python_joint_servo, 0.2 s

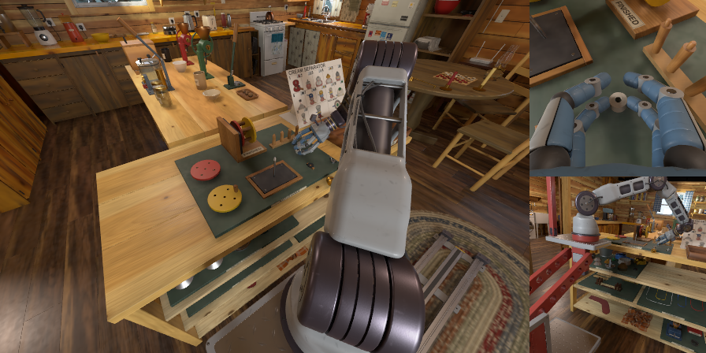R joints 53 61 71 45 81 -49, 783 -380 875, 34 70 -62, 90 -43 0, 15, tips 19 -16 147, 18 15 147, -18 19 148, -18 -18 148. Torso joints 410. Base. Head -34 44. Camera 279 144 1385, 59 -40 -70, -56 -83 0
arm.servo_j([0.928, 1.073, 1.244, 0.778, 1.411, -0.854])
arm.gripper.move(0.015)
arm.move_thumb(0.019, -0.016, 0.147)
arm.move_index(0.018, 0.015, 0.147)
arm.move_middle(-0.018, 0.019, 0.148)
arm.move_ring(-0.018, -0.018, 0.148)
torso.move(0.410)
base.move(0.000, 0.000, 0.000)
head.move(-0.598, 0.775)

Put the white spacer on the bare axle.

arm.servo_j([0.847, 0.938, 1.377, 0.592, 1.154, -0.737])
arm.move_middle(-0.018, 0.012, 0.146)
arm.move_ring(-0.018, -0.011, 0.146)
head.move(-0.596, 0.775)
